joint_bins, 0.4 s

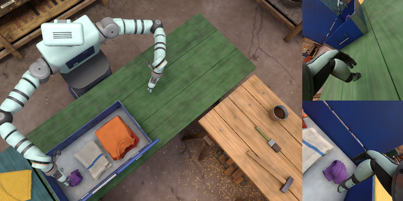R joints 90 89 -84 82 106 -50 30, 625 -455 123, 0 0 -100, 100 1 0, 81, tips 13 -9 104, 18 83 106, 4 87 106. L joints 40 71 -21 113 111 -78 2, 492 249 72, 0 0 -100, -51 86 0, 24, tips 13 -21 104, 18 -58 106, 3 -58 105. Torso joints 157. Base. Camera 897 -112 1470, -23 21 -95, 63 78 2

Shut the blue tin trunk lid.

135 139 133 140 125 122 136 186 128 140 128 128 119 128 128 118 127 128 128 128 128 128 128 128 76 128 128 128 128 128 128 128 128 128 128 128 128 128
